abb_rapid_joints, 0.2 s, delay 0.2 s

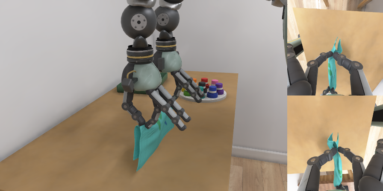R joints 108 -8 -105 91 -72 18 5, 429 125 177, 0 0 -100, -100 -8 0, 0, tips 0 -4 142, 23 102 129, 0 13 148, -23 102 129. L joints 124 62 -125 128 -77 9 -23, 415 317 182, 0 0 -100, 100 8 0, 0, tips 0 3 141, 23 -103 129, 0 -13 148, -23 -103 129. Torso joints 765. Base. Camera 150 818 443, 43 -84 -33, -89 -45 -4
T_ROB_R: MoveAbsJ [108.4,-8.3,-105.0,91.4,-71.6,17.7,5.4], vmax, fine, tool0;
T_ROB_R: g_MoveTo 0.0;
T_ROB_R: Set_thumb [0.0,-3.7,141.8];
T_ROB_R: Set_index [23.0,102.4,129.1];
T_ROB_R: Set_middle [0.0,13.2,147.7];
T_ROB_R: Set_ring [-23.0,102.5,129.2];
T_ROB_L: MoveAbsJ [124.1,61.6,-125.1,127.6,-77.2,9.3,-23.2], vmax, fine, tool0;
T_ROB_L: g_MoveTo 0.0;
T_ROB_L: Set_thumb [0.0,2.7,141.3];
T_ROB_L: Set_index [23.0,-102.8,128.9];
T_ROB_L: Set_middle [0.0,-13.4,147.7];
T_ROB_L: Set_ring [-23.0,-103.2,128.6];
Set_torso [765.0];
Set_base [0.0,0.0,0.0];

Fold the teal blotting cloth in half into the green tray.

T_ROB_R: MoveAbsJ [108.2,-7.7,-105.1,91.6,-71.4,17.7,5.0], vmax, fine, tool0;
T_ROB_R: g_MoveTo 0.2;
T_ROB_R: Set_thumb [0.0,3.1,138.1];
T_ROB_R: Set_index [23.0,103.0,128.4];
T_ROB_R: Set_middle [0.0,4.8,144.6];
T_ROB_R: Set_ring [-23.0,102.5,129.1];
T_ROB_L: MoveAbsJ [123.8,60.7,-124.9,127.3,-77.0,9.4,-22.8], vmax, fine, tool0;
T_ROB_L: Set_thumb [0.0,-3.2,138.1];
T_ROB_L: Set_index [23.0,-103.3,128.4];
T_ROB_L: Set_middle [0.0,-4.9,144.6];
T_ROB_L: Set_ring [-23.0,-103.0,128.9];
Set_base [28.6,-39.9,0.1];
